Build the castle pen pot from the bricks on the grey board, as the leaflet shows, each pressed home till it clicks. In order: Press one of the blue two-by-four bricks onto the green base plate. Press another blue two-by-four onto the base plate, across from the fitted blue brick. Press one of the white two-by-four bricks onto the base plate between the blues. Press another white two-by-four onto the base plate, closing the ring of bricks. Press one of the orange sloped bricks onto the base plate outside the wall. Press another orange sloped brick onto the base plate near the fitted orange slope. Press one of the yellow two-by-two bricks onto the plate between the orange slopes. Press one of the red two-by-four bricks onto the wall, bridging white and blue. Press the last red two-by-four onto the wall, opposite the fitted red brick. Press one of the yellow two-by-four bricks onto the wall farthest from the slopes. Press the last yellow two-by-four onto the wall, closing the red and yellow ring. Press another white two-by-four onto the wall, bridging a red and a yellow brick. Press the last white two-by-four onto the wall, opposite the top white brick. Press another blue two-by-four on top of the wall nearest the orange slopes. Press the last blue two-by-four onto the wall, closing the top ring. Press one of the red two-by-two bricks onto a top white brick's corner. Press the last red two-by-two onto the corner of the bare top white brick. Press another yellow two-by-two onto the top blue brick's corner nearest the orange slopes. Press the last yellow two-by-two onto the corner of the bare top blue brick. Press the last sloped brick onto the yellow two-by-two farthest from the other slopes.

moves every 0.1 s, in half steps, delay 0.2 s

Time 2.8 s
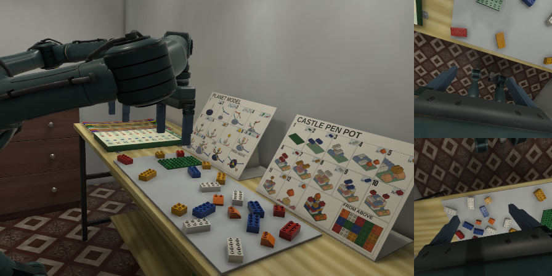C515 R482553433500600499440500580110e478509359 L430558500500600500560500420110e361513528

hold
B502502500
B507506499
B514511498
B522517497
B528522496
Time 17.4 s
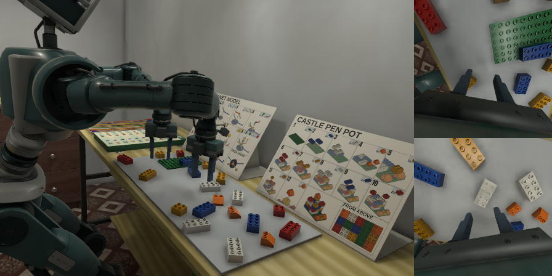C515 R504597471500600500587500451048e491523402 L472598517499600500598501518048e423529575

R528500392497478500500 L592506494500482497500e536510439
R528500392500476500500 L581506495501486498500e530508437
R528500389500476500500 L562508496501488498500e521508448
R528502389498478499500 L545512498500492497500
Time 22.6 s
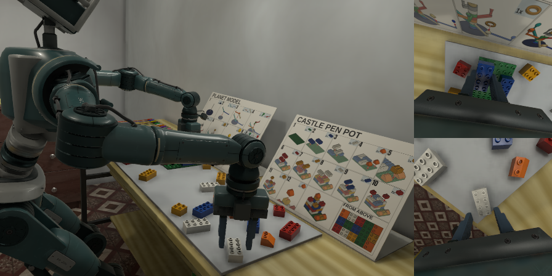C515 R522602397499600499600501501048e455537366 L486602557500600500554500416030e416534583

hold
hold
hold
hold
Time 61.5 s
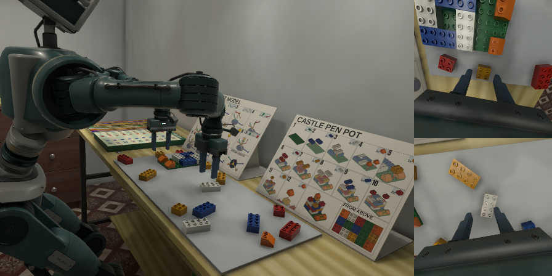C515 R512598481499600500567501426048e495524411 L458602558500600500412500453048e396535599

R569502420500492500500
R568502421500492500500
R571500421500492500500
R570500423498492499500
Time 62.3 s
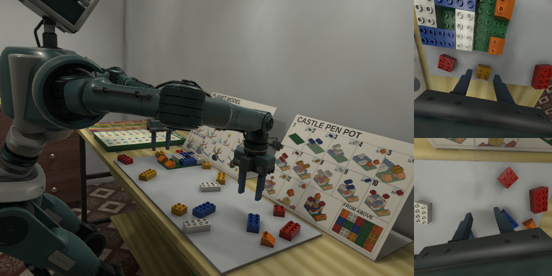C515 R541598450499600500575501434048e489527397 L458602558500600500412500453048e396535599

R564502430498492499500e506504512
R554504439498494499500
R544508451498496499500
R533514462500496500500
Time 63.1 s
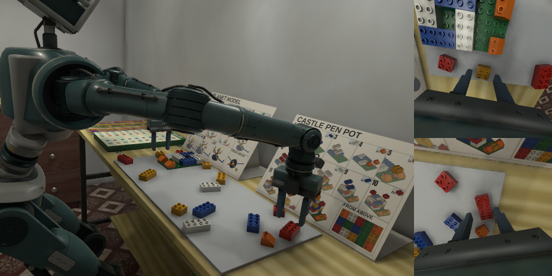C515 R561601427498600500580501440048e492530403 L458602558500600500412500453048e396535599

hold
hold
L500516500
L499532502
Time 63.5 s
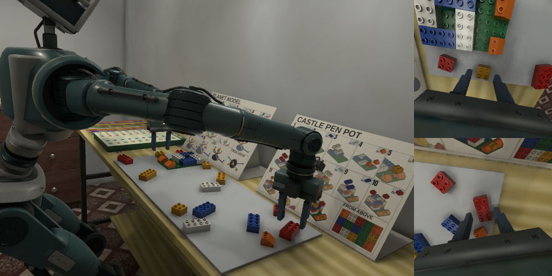C515 R561602427498600500580501440048e492530403 L458602558500600500412500453048e396535599

L499532502
L500520500
hold
L500502500
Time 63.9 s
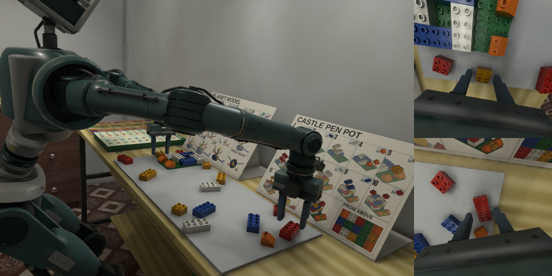C515 R561602427499600500580501440048e492530403 L458607558500600500412500453048e396538599

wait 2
L500500500500500500460
L500500500500500500460
L500500500500500500460
L500500500500500500462
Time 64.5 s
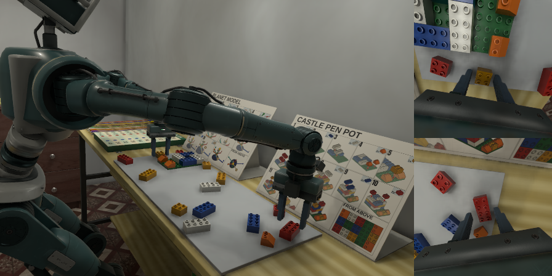C515 R561602427499600500580501440048e492530403 L458608558500600500412500453043e396539599

hold
hold
L500492500
L501478498
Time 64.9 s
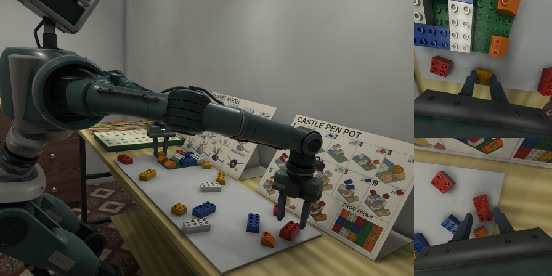C515 R561602427499600500580501440048e492530403 L458608558500600500412500453030e396539599

L504460488498500499500e507478498
L509448476497498497500e511470496
L518452455494496495500
L527468434491492495500
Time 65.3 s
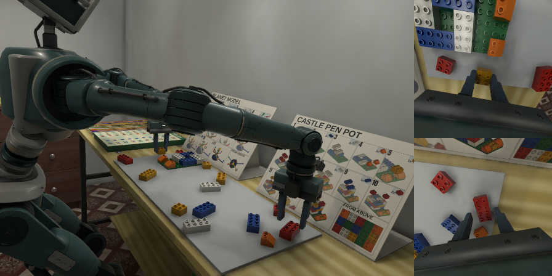C515 R561602427499600500580501440048e492530403 L459599554502600499412501452030e397534599

L530482427489492494500
L527496432489492494500
L523506446491494495500
L516510461493496497500
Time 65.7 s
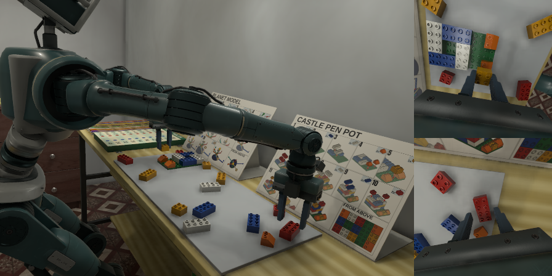C515 R561602427499600500580501440048e492530403 L465596541505600492415501448030e404535594

L511512473495498496500
L506512487
L503510497
L500508500
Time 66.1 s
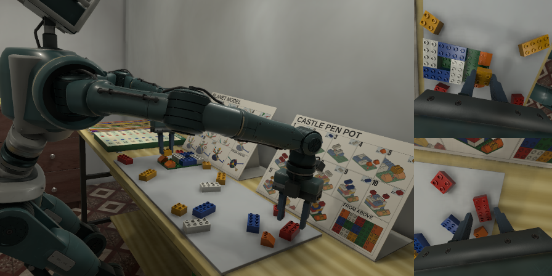C515 R561602427499600500580501440048e492530403 L467598535508599489416501446030e407537592

hold
hold
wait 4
L502508501500498500500
L500514503
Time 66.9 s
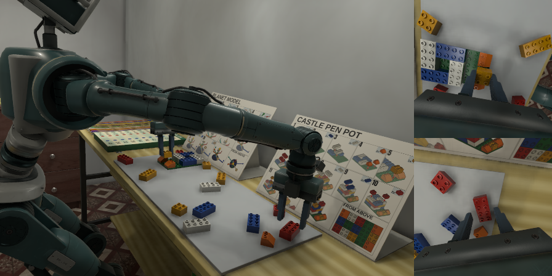C515 R561602427499600500580501440048e492530403 L467599535508599489416501446030e407538592

L499514502
hold
L499502502502500501500
L497502503505500504500
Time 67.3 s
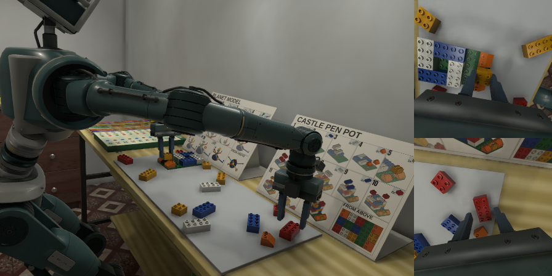C515 R561602427499600500580501440048e492530403 L467601535508599489416501445030e407539592

L499504502514500508500
L501504498520500513500e538480469
L501508498515500510500
L501512498
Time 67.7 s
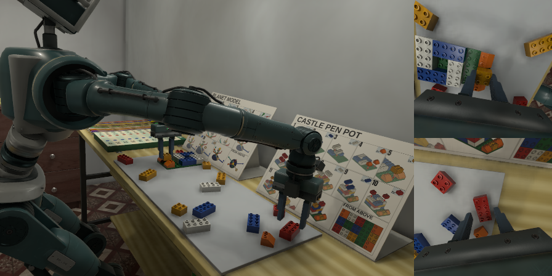C515 R561602427499600500580501440048e492530403 L467602536502600498416500445030e411537588

L500512500
L500504500
hold
hold
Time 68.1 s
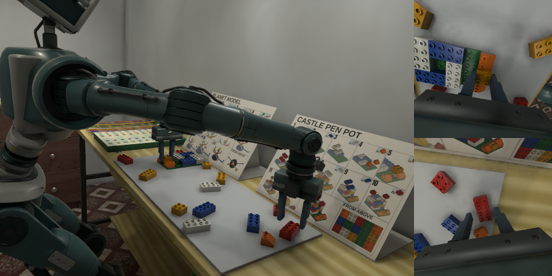C515 R561602427498600500580501440048e492530403 L467604535501600501416501445030e413537587

R502516501 L500502500
R500530503500500497500 L499506502500502500500
R500530503 L499510502
R500520500 L498512499
R500510500 L500516500
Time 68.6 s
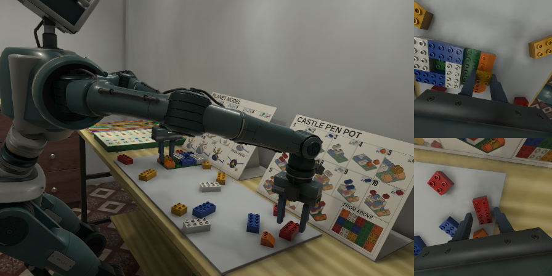C515 R561606427499600500580500440048e492532403 L467605536501600501416501446030e413538587

L500522500
L500530500
L500532500
L500534500
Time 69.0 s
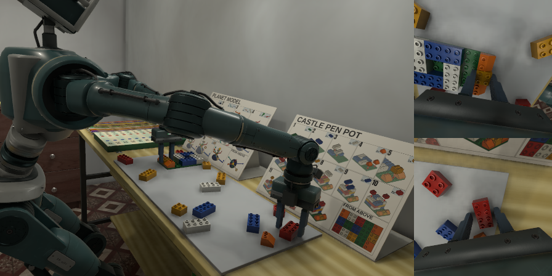C515 R561608427500600500580500440048e493532404 L467606535501600501416501446030e413538587

L500532500
L500518500
L500504500
L500500500
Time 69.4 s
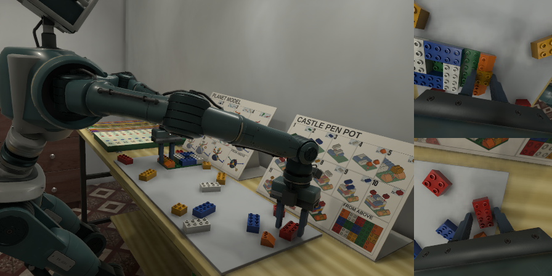C515 R560608427500600500580500440048e492532404 L467606535501600500416501446030e413539587

hold
hold
hold
R500500500500500500460 L500500500500500500518
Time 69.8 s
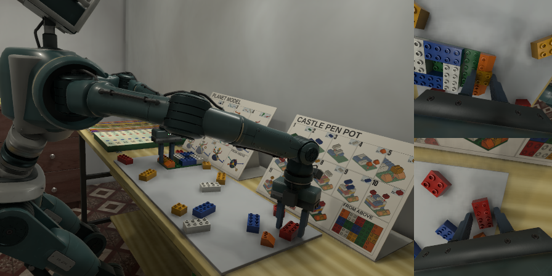C515 R561608427500600500580500440048e493532403 L467606535500600500416501446030e413539587

R500500500500500500460
R500500500500500500460
R500500500500500500462
hold
hold
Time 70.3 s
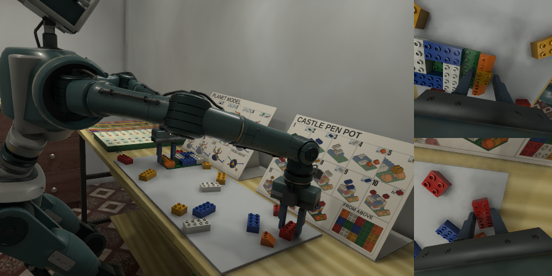C515 R561608427500600500580500440031e492532404 L467606535500600500416501446048e413539587

R500498500 L500498500
R499484502 L500484500
R497466507502502501500 L496468499
R487450526 L474462500500496500500
R472446547499504502500 L448466501500490500500
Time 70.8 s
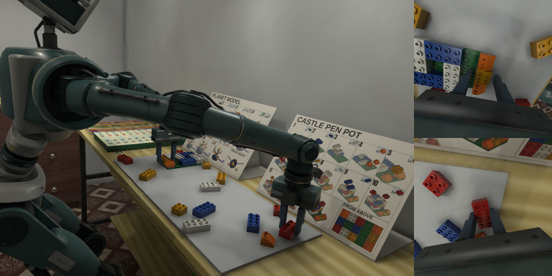C515 R561605427500600500580500440030e492531403 L467604535501600500416501446048e412537587

R461458568499506502500 L425476501500486500500e464478532
R452478582500508500500e498484499 L412488501499486502500
R449492590500508500500e502484507 L406498499499484502500
R446496595500508500500e507488516 L403502499500484500500
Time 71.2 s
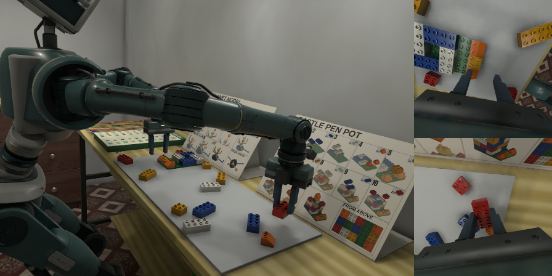C515 R554596439499600499578500437030e491527401 L455598536501600501420501440048e405533594

R446502593502508501500e511492524 L412506501502486501500e455512528
R446502593502508501500 L426506500500488503500e461512523
R446500593502508501500 L440510498499490502500
R446498593500508500500 L456514501500492500500
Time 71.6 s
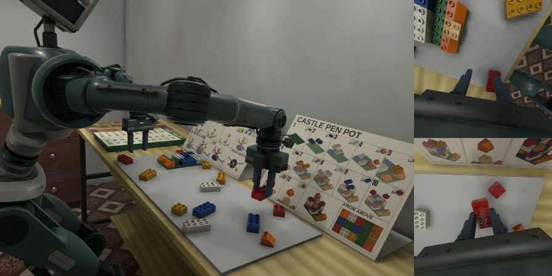C515 R543595458499600499574500432030e493525406 L435598536501600500427501432048e395534600

R446500593500510500500 L473518502
R446502593500510500500 L489516501
R447500591502508501500
R446500593502508501500
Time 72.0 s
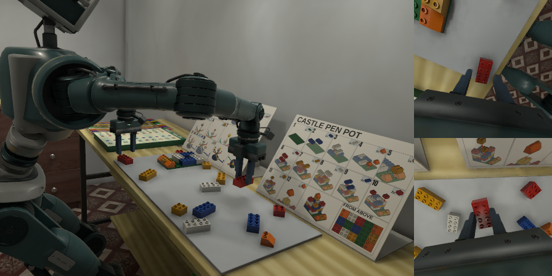C515 R530595481500600499568500427030e497524416 L427601536501600500430501428048e391536602

R447500591500508500500e511490570 L500500500
R446500593500508500500
R448498594500508500500
R447500591502508501500
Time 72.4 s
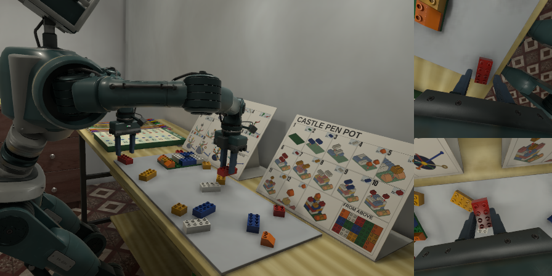C515 R518595501499600499564500423030e499522431 L427602536500600500430501428048e391536602

R446502593502508501500
R446500593501508498500
R446500593501508498500
R449500590500508500500
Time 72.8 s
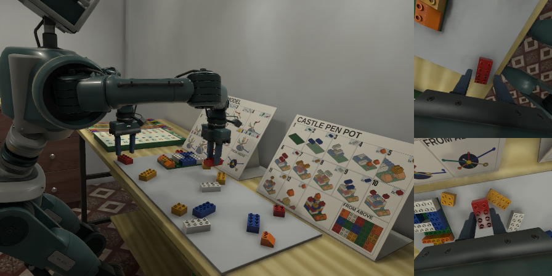C515 R508595518499600499560500420030e499523448 L427602536500600500430501428048e391536602

R455502579500506500500e477502576
R460504566500506500500e477502564
R470506550e480504551
R478510537502502501500
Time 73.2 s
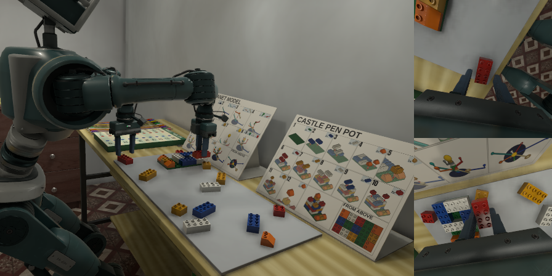C515 R498596536499600499555499417030e494524465 L427602536500600500430501428048e391536602

R488512521503502500500
R494512511
R499508504
R502506501
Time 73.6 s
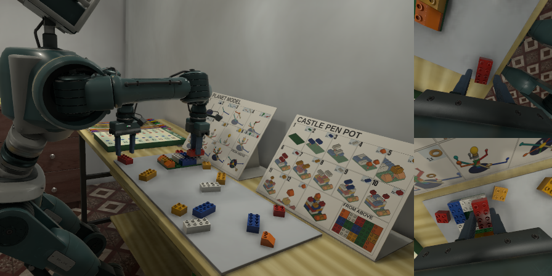C515 R494598543500600500553500415030e492525470 L427602536500600500430501428048e391536602

R501502498
hold
hold
hold
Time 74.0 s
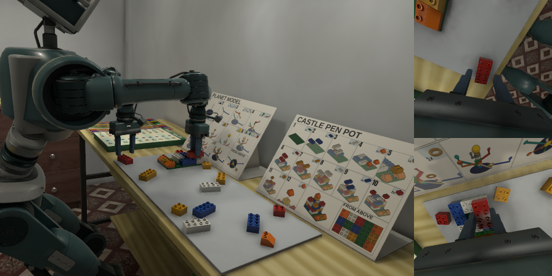C515 R494599544500600500553500415030e492526470 L427602536500600500430501428048e391536602

hold
R500504500 L501518498
R499510502 L501532498499498502500
R499512502497500500500 L503530500
R500512500 L502520501
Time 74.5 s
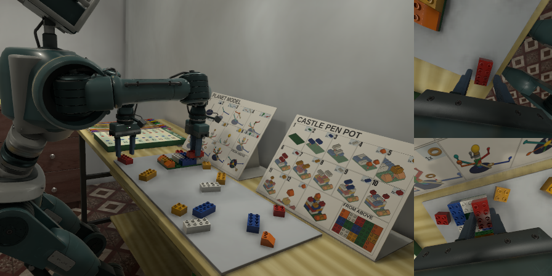C515 R494600544499600500553500415030e492526471 L427606536500600500431500428048e392538601

R500518500500500500500
R500528500
R500538500499500502500
R498544499497500503500 L502502501
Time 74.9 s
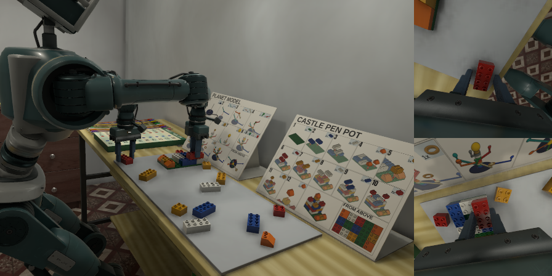C515 R494601544500600500553500415030e491527471 L427607536500600500431500428048e392539601

R498544499499500502500
R498540499503500500500
R498524499502500501500
R498506499
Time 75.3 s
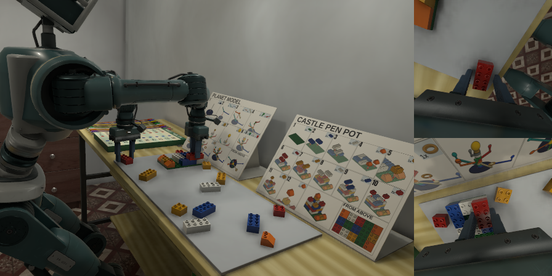C515 R494601544500600499553499415030e491528472 L427608536500600500431500428048e392540601

R498502499
hold
hold
hold
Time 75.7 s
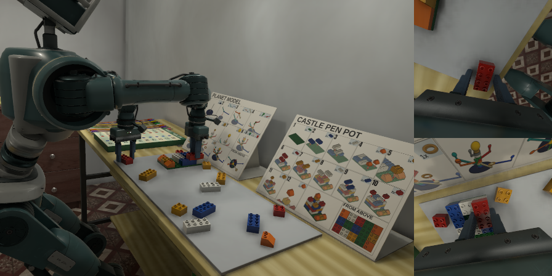C515 R494601544500600500553500415030e492527471 L427608536500600500431500428048e392540601

R500502500499500502518 L500500500502500501460
L500500500502500501460
R500500500 L500500500500500500460
L500500500500500500462
